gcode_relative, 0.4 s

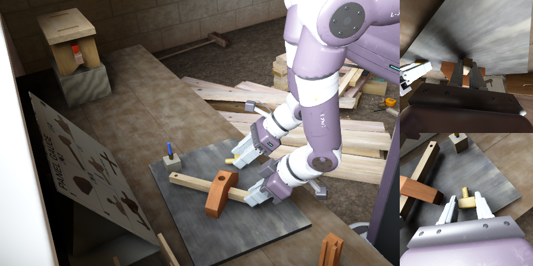R 412 -147 33, 67 -26 -70, -37 -93 0, 41. L 452 12 46, 44 -46 -77, 73 69 0, 19. Base. Camera 742 563 676, -25 -78 -58, -93 36 -9

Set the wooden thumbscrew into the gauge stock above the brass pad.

T1 G91 G1 X13.3 Y9.6 Z47.1 A9.1 B5.1 C-6.7 S30.6
T2 G91 G1 X0.0 Y0.0 Z0.0 A0.0 B0.0 C0.0 S0.0
